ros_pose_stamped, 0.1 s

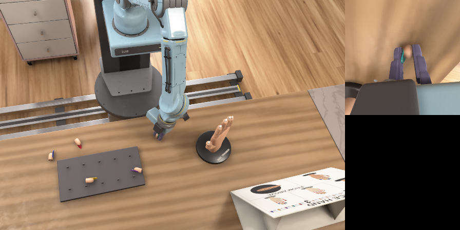R 631 10 18, 15 -23 -96, -87 -50 -1, 16. Base. Camera 1141 -174 1129, -46 20 -87, 23 97 10
pose: {position: {x: 0.6313, y: 0.0105, z: 0.0185}, orientation: {x: 0.857, y: -0.496, z: 0.121, w: 0.062}}
gripper: {position: 0.0157}
base: {forward: 0.0000, left: 0.0000, turn_left: 0.000}

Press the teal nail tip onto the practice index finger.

pose: {position: {x: 0.6314, y: 0.0107, z: 0.0182}, orientation: {x: 0.857, y: -0.496, z: 0.121, w: 0.062}}
gripper: {position: 0.0000}
